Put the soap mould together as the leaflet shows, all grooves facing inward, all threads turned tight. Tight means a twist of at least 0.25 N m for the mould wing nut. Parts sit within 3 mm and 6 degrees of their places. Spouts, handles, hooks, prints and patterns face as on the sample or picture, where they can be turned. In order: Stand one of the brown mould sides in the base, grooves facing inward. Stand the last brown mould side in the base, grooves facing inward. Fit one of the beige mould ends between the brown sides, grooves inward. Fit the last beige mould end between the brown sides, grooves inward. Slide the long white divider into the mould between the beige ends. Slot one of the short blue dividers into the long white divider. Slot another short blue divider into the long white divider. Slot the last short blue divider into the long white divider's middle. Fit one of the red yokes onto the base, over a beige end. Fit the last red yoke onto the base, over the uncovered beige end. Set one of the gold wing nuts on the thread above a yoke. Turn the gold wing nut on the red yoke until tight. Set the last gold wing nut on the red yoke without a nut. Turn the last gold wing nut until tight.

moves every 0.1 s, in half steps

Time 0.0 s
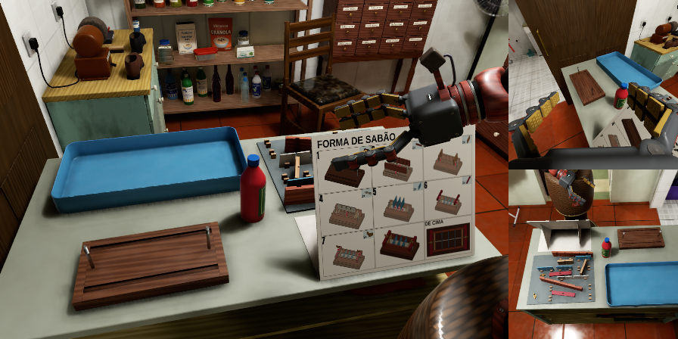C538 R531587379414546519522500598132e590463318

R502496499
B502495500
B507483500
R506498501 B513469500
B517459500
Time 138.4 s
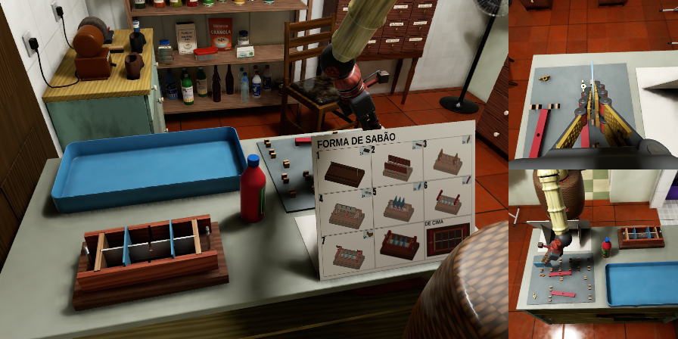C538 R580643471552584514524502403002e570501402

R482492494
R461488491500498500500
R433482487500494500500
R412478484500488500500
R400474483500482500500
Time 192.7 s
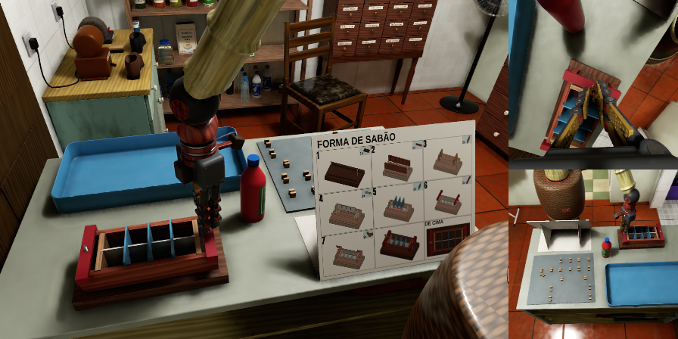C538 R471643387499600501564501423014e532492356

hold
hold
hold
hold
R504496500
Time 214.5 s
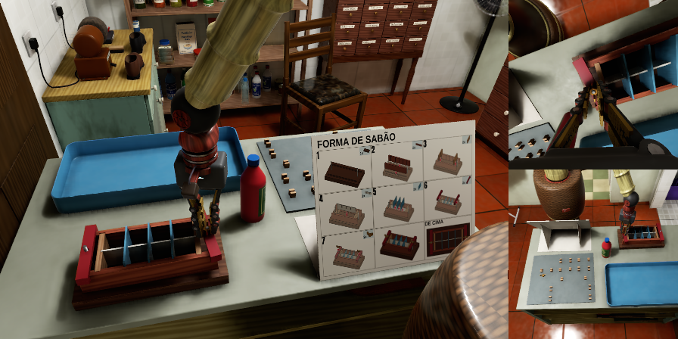C538 R472647387499600501400499507014e530496357

R502498499501528502500
R502498499501552502500
R502498499501562502500
R502498499501560502500
R502498499501540502500
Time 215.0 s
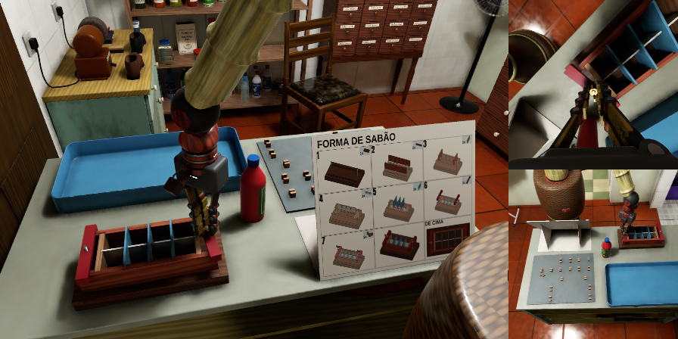C538 R472647387499600501412499548014e530496357

hold
hold
hold
R500498500501526502500
R500498500501552502500
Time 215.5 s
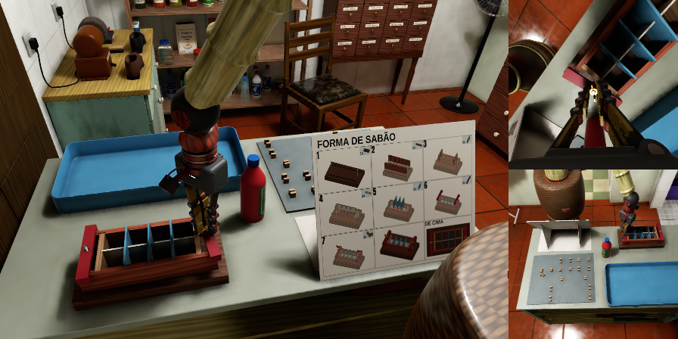C538 R472647387499600500420499560014e530496357

R500498500501562502500
R500498500501558502500
R500498500501538502500
hold
R500498500501506502500
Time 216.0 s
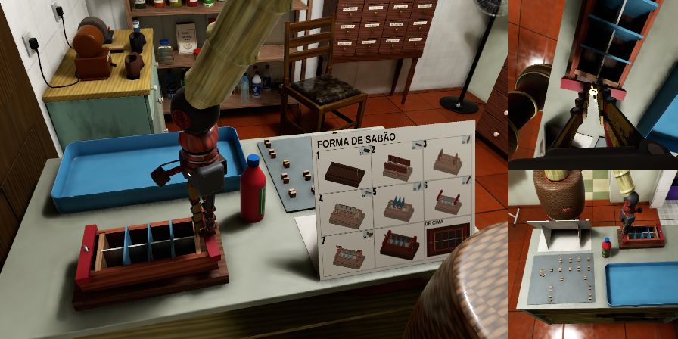C538 R472647387499600500443499582014e530496357

hold
hold
R500498500501544502500
R500500500501588502500
R500500500501608502500
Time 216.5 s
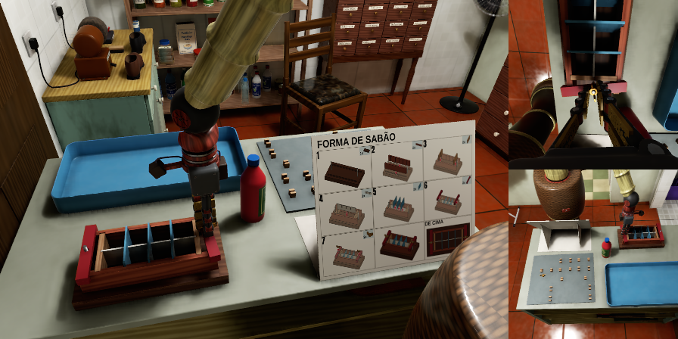C538 R472647387500600500480500598014e530496357

R502500499501602502500
R502500499501566502500
R502500499501528502500
hold
hold
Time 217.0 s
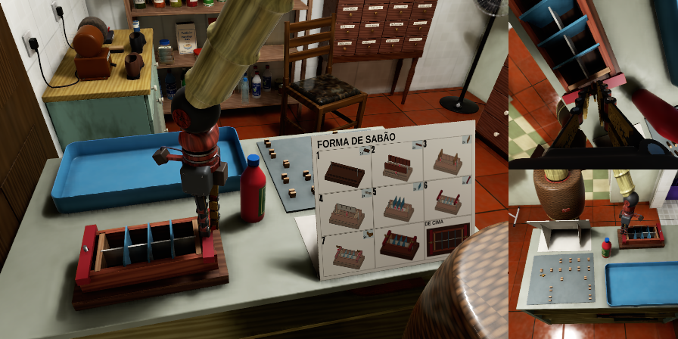C538 R472647387499600500519500598014e531496357

R503496501
R504494500501500502532
R504492500
hold
hold
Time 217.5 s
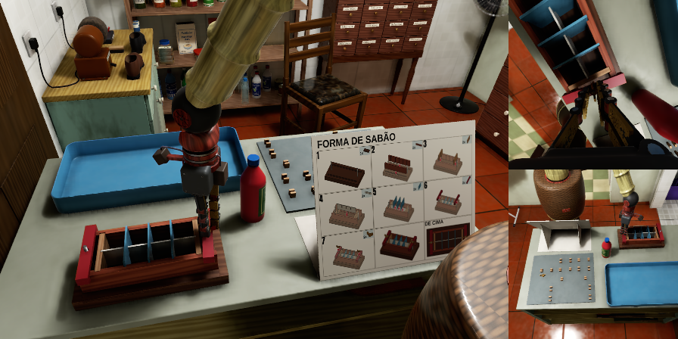C538 R472647387499600500519500598018e531496357

hold
hold
hold
hold
R502496499500494500500
